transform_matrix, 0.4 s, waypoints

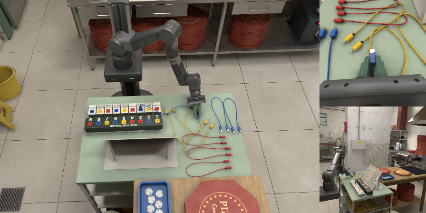R 484 483 21, 74 9 -67, 12 -99 0, 14. Base. Camera 1491 225 1536, -58 1 -81, 3 100 -1
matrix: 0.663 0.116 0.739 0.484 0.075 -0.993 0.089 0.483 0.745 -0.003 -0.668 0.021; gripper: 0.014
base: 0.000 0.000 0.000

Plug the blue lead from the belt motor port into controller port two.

matrix: 0.665 0.126 0.736 0.464 0.085 -0.992 0.093 0.483 0.742 0.001 -0.670 0.061; gripper: 0.000
